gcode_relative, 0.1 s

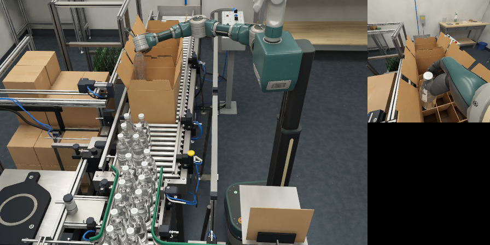R 682 -460 400, 44 -44 -78, -60 -79 11, 18, tips 16 34 123, 20 68 125, 4 67 125, -12 63 121, -28 65 110. Base. Camera 522 1422 1436, -3 -76 -65, -100 7 -3

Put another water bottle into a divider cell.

G91 G1 X1.6 Y-1.4 Z-0.9 A-0.6 B0.2 C0.0 S3.0
